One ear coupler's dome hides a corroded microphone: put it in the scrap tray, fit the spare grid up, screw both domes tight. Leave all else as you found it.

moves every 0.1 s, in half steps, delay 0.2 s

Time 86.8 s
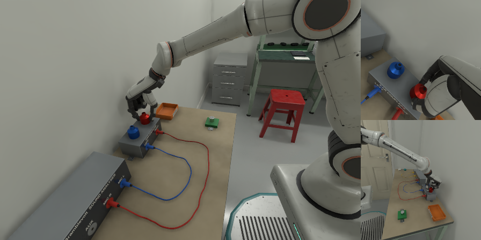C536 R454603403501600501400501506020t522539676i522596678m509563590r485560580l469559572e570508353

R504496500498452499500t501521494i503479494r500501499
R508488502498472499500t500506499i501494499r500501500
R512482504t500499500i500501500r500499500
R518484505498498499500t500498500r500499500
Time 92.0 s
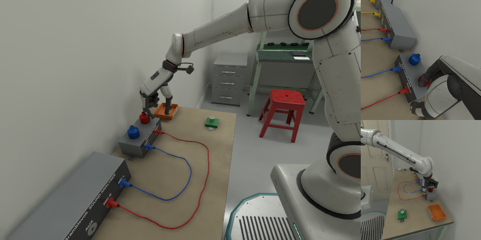C536 R469600407500600500407500463028t521529677i522595677m509562605r486557594l470556584e572510360

R477500518i498513502
R472502510i498515502
R470502500i499516502
R471502492i499516501
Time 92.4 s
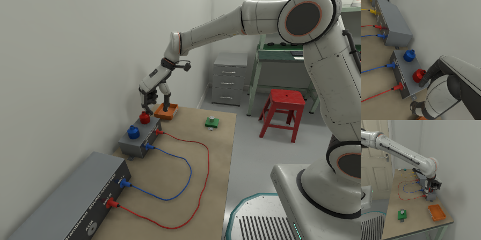C536 R466600412500600500407500463029t521529677i521597677m509562605r486557594l470556584e570512363

R473502483i500512500
R477500479i501506500
R482498477i502501500
R487498477i502497500
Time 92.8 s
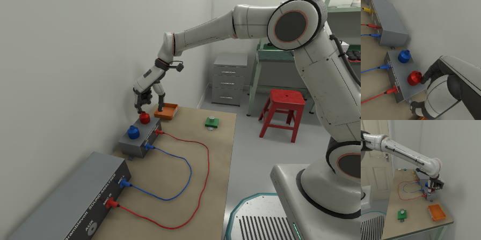C536 R460600412501600500407500464037t521529677i519613678m509562605r486557594l470556584e566515364

R491498475i501495500
R498498474i500493500
R505498473i500493500
R511496474i500494500
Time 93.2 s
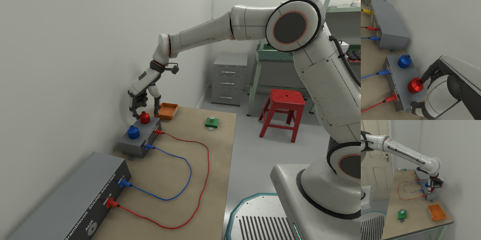C536 R456600407501600500407501463037t521529677i521612678m509562605r486557594l470556584e564515363

R516498477i501493500
R522498480i501492499
R525498486
R529498492i501491499
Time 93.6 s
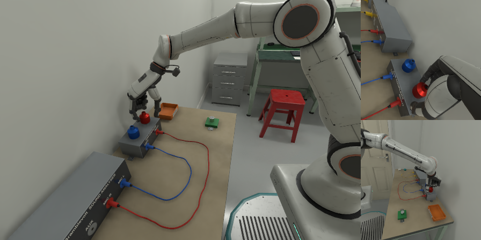C536 R458600402500600500407500464036t521529677i520610679m509562605r486557594l470556584e567512359

R530498502i501491499
R531498509
R529498517i500491499
R525496522
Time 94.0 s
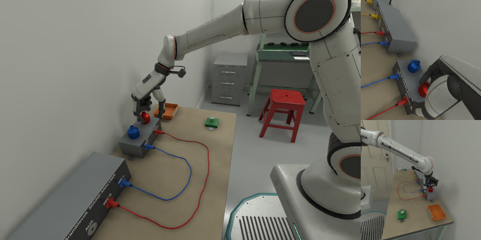C536 R463600399500600500407500463034t521529677i522607678m509562605r486557594l470556584e571509357

R519496528i499497500
R516498531i498500500
R508498533i497504500
R499498533i497506500
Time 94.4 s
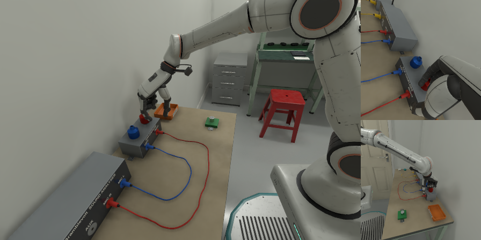C536 R468600404500600500407500463029t521529677i523597677m509562605r486557594l470556584e573508358

R491500531i497509501
R483502527i497512501
R476502519i498514502
R472502510i498515501
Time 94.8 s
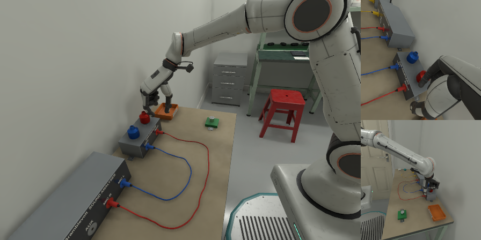C536 R468600410500600500407500463028t521529677i522595677m509562605r486557594l470556584e572510361

R469502500i498516501
R469502491i499517501
R473502483i500514501
R476502481
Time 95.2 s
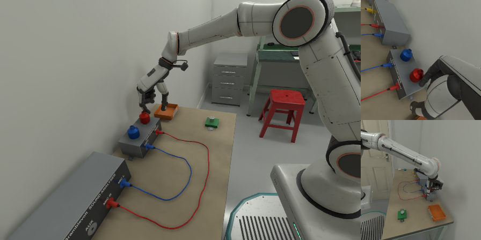C536 R463600414500600500407500464032t521529677i520602677m509562605r486557594l470556584e568514364

R482500479i502501501
R487498477i502497501
R491496475i501491500
R495496475i500490499
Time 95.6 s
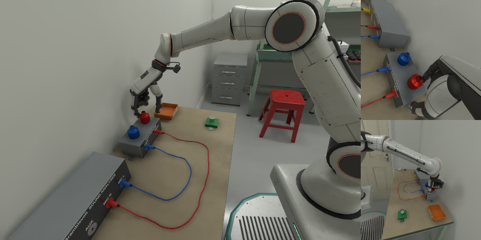C536 R457600410501600500407501464038t521529677i520615678m509562605r486557594l470556584e564516364

R502498479i500492499
R507498483i500493499
R506498489i501493499
Ri501492499
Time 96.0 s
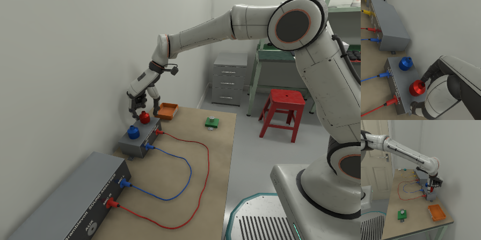C536 R456600405501600500407501464035t521529677i520609678m509562605r486557594l470556584e565514361

Ri502491499
hold
R505498498500502500500i502490499
R508498493500510500500
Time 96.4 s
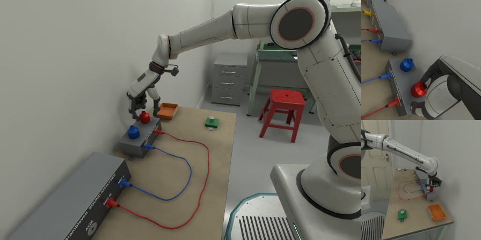C536 R456600404500600500407500464035t521529677i521608678m509562605r486557594l470556584e565514361

R512496486500520500500i501489499
R517496480500528500500i501489499
R522496475500534500500i501488499
R524498476502538501500
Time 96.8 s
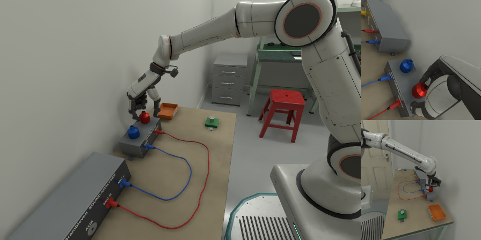C536 R457600402500600500404500471034t521529677i521607678m509562605r486557594l470556584e567511358

R524498481502538501500i501487498
R525498486502538501500
R523496490503538499500
R522496493503538499500i499496499
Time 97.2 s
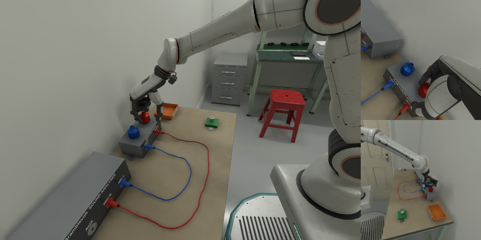C536 R460600396500600499400500497032t521529677i523602678m509562605r486557594l470556584e575504350

R519496494502538501500i498500500
R520498497500538500500i497503501
R518496500500540500500i497505501
R514498507503538499500i498506501
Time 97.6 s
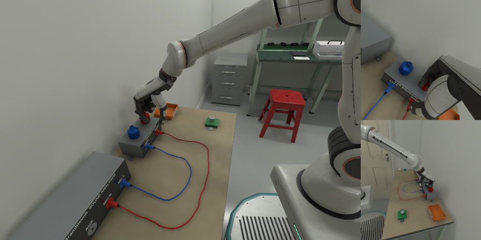C536 R465600394500600499403500525028t521529677i523594677m509562605r486557594l470556584e582501343

R508498511503538499500i498508501
R502500513501538498500i498510501
R497500514501538498500i498512501
R490502515501538498500i498514501
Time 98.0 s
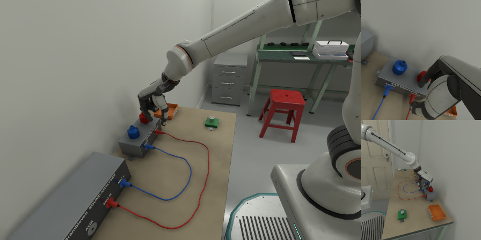C536 R468600394499600499415500552028t521529677i522595677m509562605r486557594l470556584e585499339

R485502515501538498500i498516501
R479502514501538498500i499518502
R471502512501536498500i499519502
R471504508499536497500i500510501
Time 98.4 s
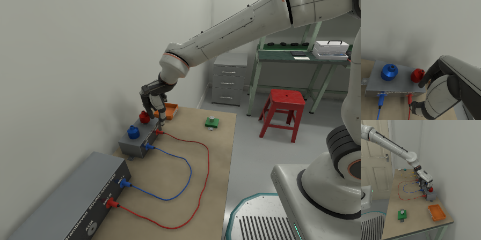C536 R468600397499600499433500574028t521529677i521595677m509562605r486557594l470556584e582500339

R474502507501536498500i501502500
R473500513501536498500i502497500
R473500517500536500500i501494500
R469500516500530500500i501492500
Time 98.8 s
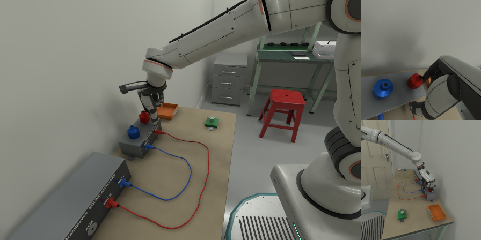C536 R462600400500600499457500590038t521529677i520615679m509562605r486557594l470556584e573503340

R472500510501522498500t500504499i500497499
R483500507503512499500t500506499i500494499
Rt500505500i500494500
R503498499500496500500i500495500
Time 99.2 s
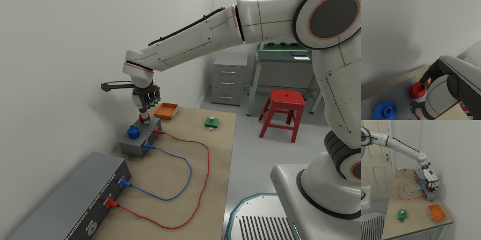C536 R454601403500600499480501598032t521531677i521607678m509562605r486557594l470556584e561510343

R503498499500494500500t500503500i500495500
R502498501500494500500t500504500i500494500
R500498500500490500500t500504500
R500498500500474500500t500499500i500495500
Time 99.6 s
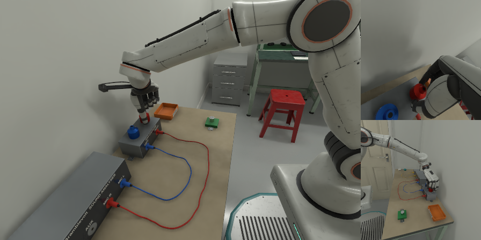C536 R454601403500600500478500598025t521535677i521602678m509562605r486557594l470556584e561510343

R503498499499456502500t501504499i501495499m499500499r500500499
R503498499499444502500t501512497i501489497m500500496r500500496l500501497
R503496499499438502500t502519495i502483495m500499495l501500496
R502496501499440502500t502519495i502483495m500500495r500500496l501501496
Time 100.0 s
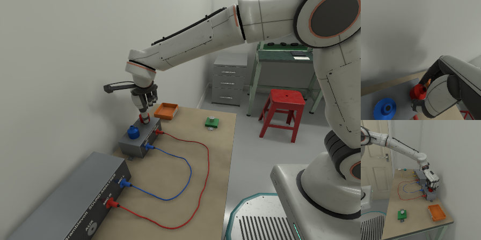C536 R454601403501600500460501592022t521536677i521598678m509562605r486557594l470556584e565508343

R502496501499448502500i502482496m500500495r500500496l501501496
R502496501499454502500m500500496r500500496
R502496501499456502500m500500496r500501496l500501497
R502496501498458504500m500500496r500501496l500501497
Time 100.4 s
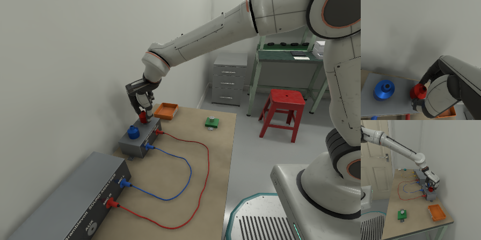C536 R454601403502600500424501565020t521538676i521597678m509562599r486557588l470557579e571505345

R502496501498458504500m500500496r499501496l500501497
R502496501499458502500m500500496r499501496l500501497
R500496500497458501500
R500496500497454501500m500501497r500502498l500501498
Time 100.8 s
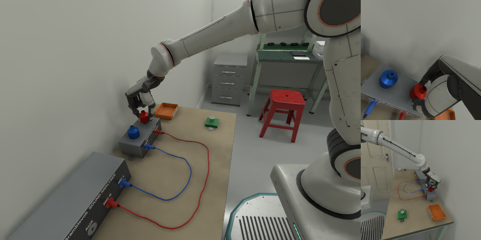C536 R454601403501600500407501537020t521538676i521597678m509562593r486558583l470558575e572505348

R500496500497446501500
R500496500497444501500
R502496501497444501500t501518496m500501500r499502499
R501496498497446501500
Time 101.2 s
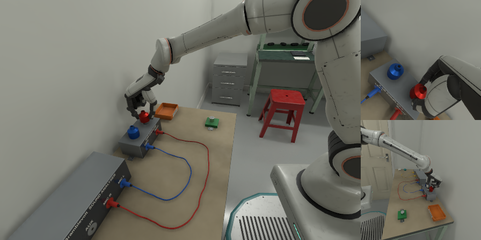C536 R454600403501600501400501502020t522538676i521597678m509563589r486560580l469560572e569508353

R503498499497460501500
R503498499497480501500
hold
hold
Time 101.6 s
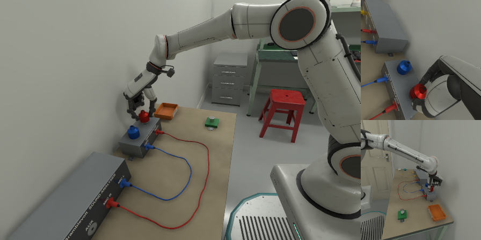C536 R453600403500600501406500465021t522538676i521597678m509564589r485561580l469560572e564514360

hold
R501484498
R501470498
R501458498
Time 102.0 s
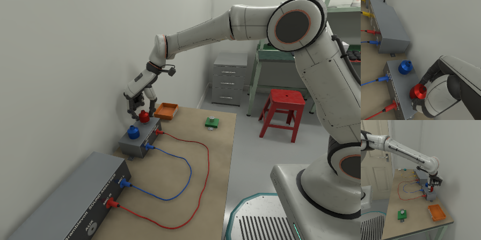C536 R453600403500600500407500463021t522538676i521597678m509564589r485561580l469560572e564515361

R501454498
R502458501
R503466499
R501476498t500518495i503482495
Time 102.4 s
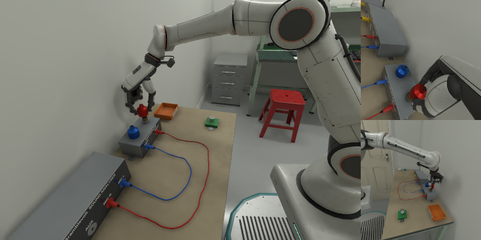C536 R453590403500600500407500463021t522538676i521597678m509564589r485561580l469560572e565514360

R501482498
R503490499
hold
hold
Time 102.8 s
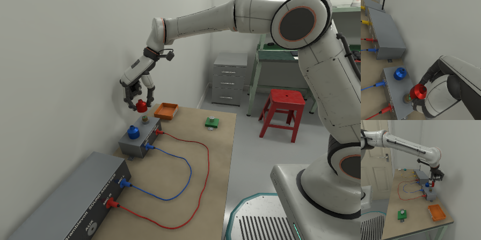C536 R453586403500600500407500463021t520538676i521596678m509564589r485561580l469560572e565513360

hold
R524488501500498500500
R551482506500494500500
R578498511500492500500
R591526511500490500500
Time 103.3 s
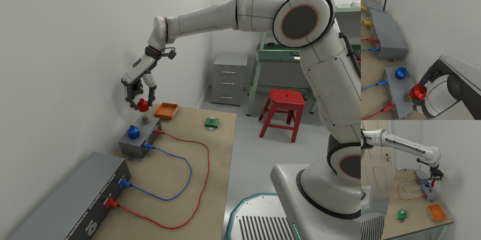C536 R457585403500600500407500462021t520538676i521596678m509564589r485561580l469560572e566513360

R596544514499488497500
R593552512499488497500
R591562511499490497500
R585568510499490497500
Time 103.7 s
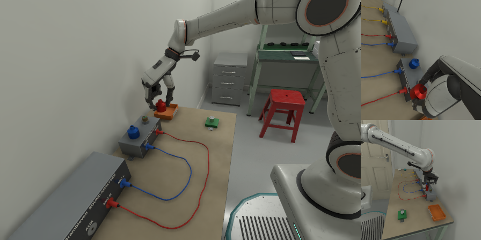C536 R478593407499600500411500454021t520538676i521596678m509564589r485561580l469560572e578506357

R573580511499490497500
R557588507499492497500
R535580502
R515560501
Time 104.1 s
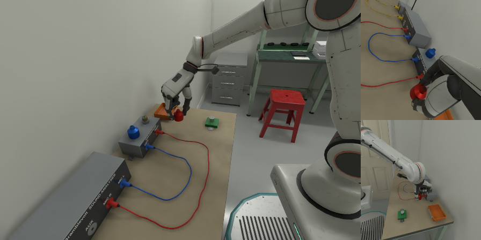C536 R492607409499600500414500449021t520538676i521596678m509564589r485561580l469560572e581505358

R507542499
R504528497
R501518498
R501510498
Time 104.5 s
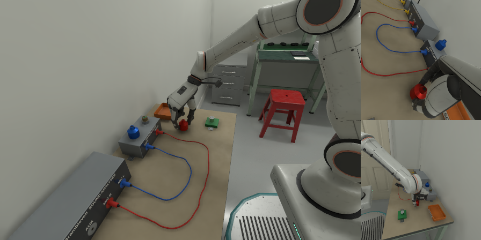C536 R496621409500600500414500448021t520538676i521596678m509564589r485561580l469560572e579508362

hold
hold
Rt502518496
hold
Rt502513497i502487497
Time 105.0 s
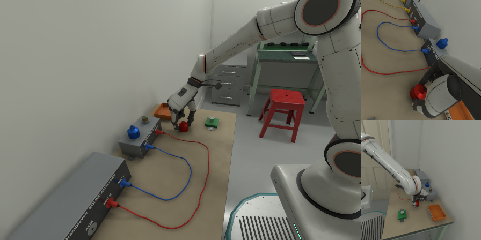C536 R495622409500600500414500448021t521538676i522597678m509564589r485561580l469560572e579508363

R501502498t501505499i501496499
Rt500499500i500501500
R501500498i500501500
R501498498t500498500i500501500
R501494498t500498500i500502500
R501488498t500493500i500505500m500499502r500499502l500499502
R501470498i500506500m500499508r500500505
R498448499502500501500t501495500i500504500m500499508r500497508l501497507
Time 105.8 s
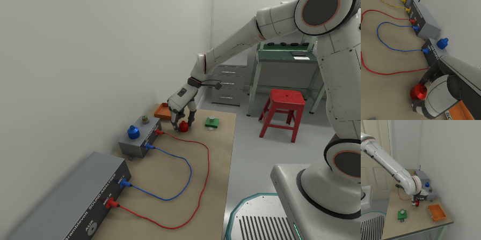C536 R495622409501600500414500448025t520535676i521599678m509564589r485561580l469560572e579508363

R483428493507498504500m500500509r500499505l502496506
R465420484513496509500m500500508l501498507
R448428475519494515500r501498505l501500505
R434440470525492517500t500502500i500498500m499500504r500498507l501500505
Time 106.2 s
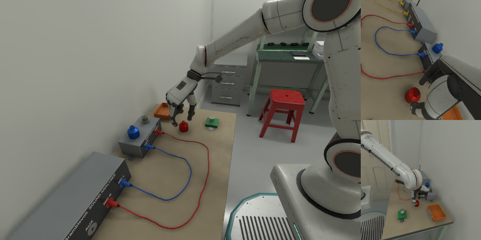C536 R493609409498600503415500447033t521529676i521605678m509562600r485559587l470555579e583504356

R430454470527492518500t500504500i500496500r500499505
R428460469527492521500l500500501
R429466468527492521500t500504500i500496500
R432470469526492520500i500496500
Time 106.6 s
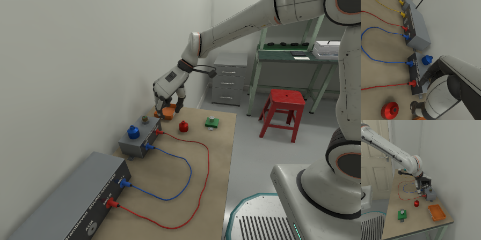C536 R480598404487597519418500443031t521530676i522603678m509562605r486557593l470555585e584501350

R442480477523494516500t500498500i499500500
R454490481519496515500t500503500i500496500m500500499r500500499l501500499
R467496485514496512500t500501500i500499500m500500501r500500501l501500500
R480498492509496509500t500503500i500496500m501500500r500499500l500500499
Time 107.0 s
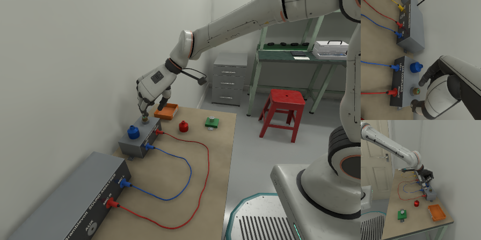C536 R464592399474590536421501439026t521533676i522600678m508562605r486557594l469555585e585500344

R490500497t501510498i501489498m500500497r500500497l500501497
Rt500501500i500498500m500500501r500501500l501500500
Rt500498501i499503501r500500501l501500501
R503498499i499505501m500500502r500500502
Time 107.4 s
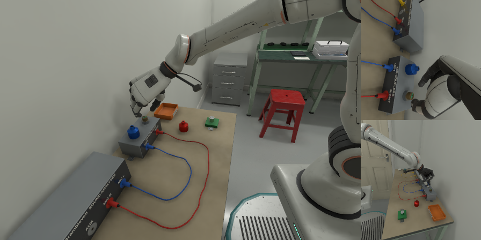C536 R458591397468585541422501438019t522538676i522595678m509562604r486557593l469556583e584500343

R503500499t499500501i499500500
R498508504502500501500t500504499i500495499m500500499
R494520508t500501500i500498500m500501500
R491530513
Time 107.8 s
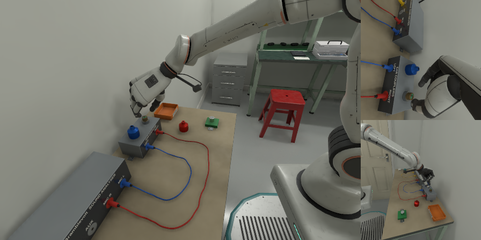C536 R458591397467585541422500437022t521536677i522597678m509562605r486557594l470556584e584500343

R490534515499500502500m500500501
R491530513
R492522512
R496512507
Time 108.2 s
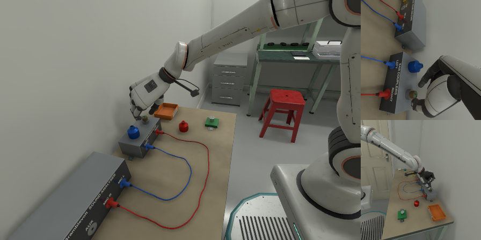C536 R456598400467585541422500437020t521537677i522596678m509562605r486557594l470556584e579502347

R498508504t500504500i499497500
R499504502t500506500i500495500
Rt500506500i500494500
Rt500505500i500494500
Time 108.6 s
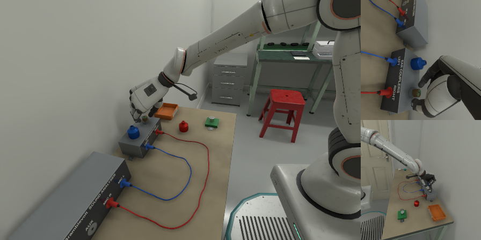C536 R454601402467585541422500437017t521539677i521594678m509562606r486557594l470556584e577503348

R503498499t500505500i500494500
Rt500505500i501494500
Rt500501499i500498499
Rt500505498i501494498m500500498r500500499l500500499
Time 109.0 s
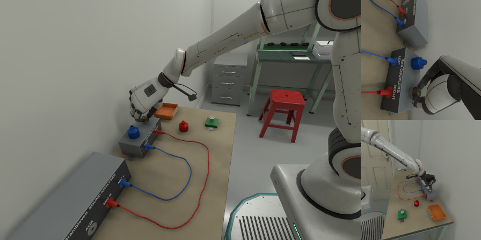C536 R454601402466585541422500437008t521545677i522588679m509562606r486557594l470556584e577503348

Rt501510497i502490497m500499495r500500496l500500496
R503494499t501513496i502488496l501500496
R504474502m500500495r500500496l501501496
R506456510t501512497m500500495r500500496l501501496
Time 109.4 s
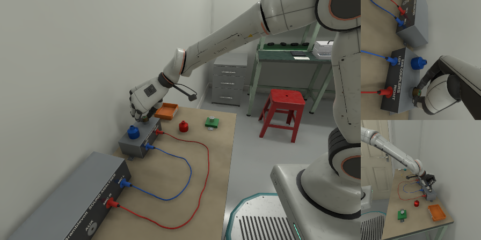C536 R454602402466585541422500437007t521546676i522586678m509562603r486557592l470556583e577503348

R517458536500506500500r500500496
R530476563500512500500m500500496r500501496l500501497
R537496580500516500500m500500496r500501496l500501497
R538512583500516500500
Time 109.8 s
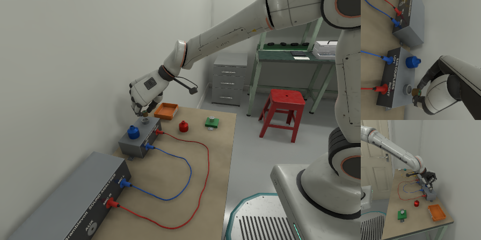C536 R456595405467585542421500439006t521546676i522586678m509561597r486557586l470557578e580502348

R537522580500514500500m500500496r499501497l500501497
R537524580502514501500
R538528578503516499500m500501497r499502498l500501498
R536532575503516499500
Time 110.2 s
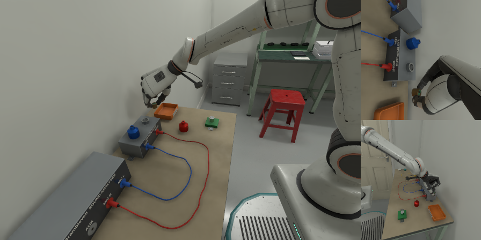C536 R464597423472585545415499448006t521546676i522586678m510561593r486558582l470558574e580503353

R529528560502512501500m500502498r500502498
R523526546502508501500
R516520531503506499500
R511514522501504498500
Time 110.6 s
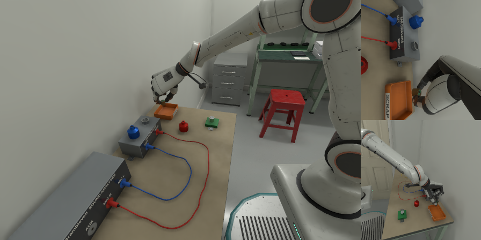C536 R471604440477585548410499457007t521546676i522586678m510563590r486560580l469559572e579506359

R506504510
R504502502502502501500
hold
hold
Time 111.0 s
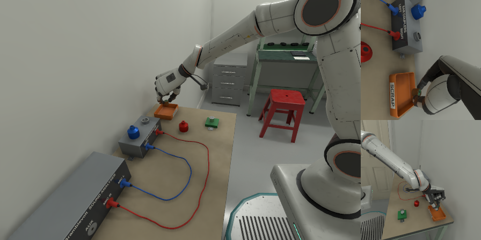C536 R474607445479585548408500460007t521546676i522586678m510564589r486560579l469559572e578508362

hold
hold
hold
R500496496
hold
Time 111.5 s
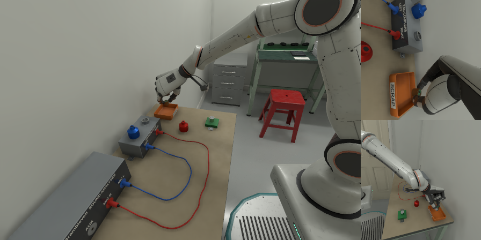C536 R474607445479584549408500461007t521546676i522586678m510564589r486560579l469559572e578508362

R501498498
Rt502512497r499501500
hold
R499504497
R495516497
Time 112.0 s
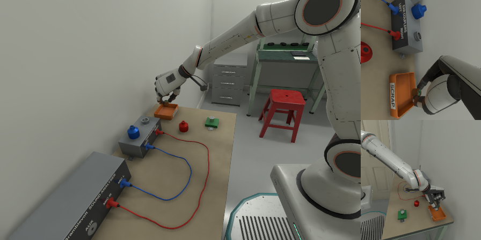C536 R473607445479584549408500461007t522546676i522586678m510564589r486560579l469559572e578507361

R493532496498500499500
R495544497
R499544497
R501534498
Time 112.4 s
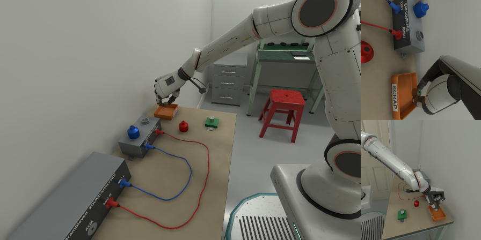C536 R472611445479585549408500461007t522546676i522586678m510564589r485561580l469559572e577509363

R501520498
R503512499
R503506499
R501504498
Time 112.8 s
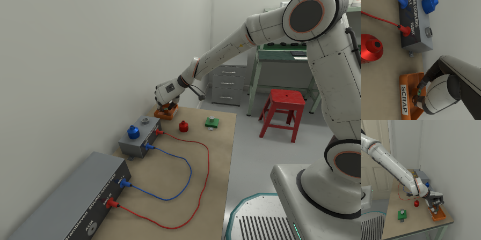C536 R472620445479585549408500461007t522546676i522586678m510564589r485561580l469559572e574511365

R501504498
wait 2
Rt501506499i501494499
R503502499t501500500i500499500
R503500499t500499500i500501500
R501498498t500498500i500501500
R501496498t500498500i500502500
